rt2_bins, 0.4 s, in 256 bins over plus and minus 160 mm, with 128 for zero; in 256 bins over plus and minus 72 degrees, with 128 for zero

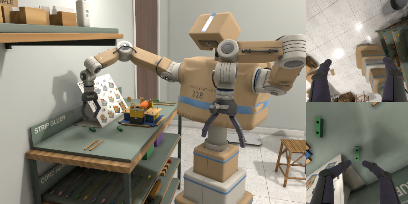R 350 -613 905, -1 0 -100, 98 -22 -1, 26, tips 0 -22 145, 0 21 146. L 391 219 995, 0 0 -100, 0 -100 0, 126, tips 0 75 146, 0 -74 147. Base. Camera 1228 627 1354, -73 -64 -24, -66 75 -1

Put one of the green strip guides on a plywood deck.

0 129 128 120 128 127 128 197 128 128 128 128 128 128 128 128 128 128 128 128 0 128 128 128 128 128 128 128 128 128
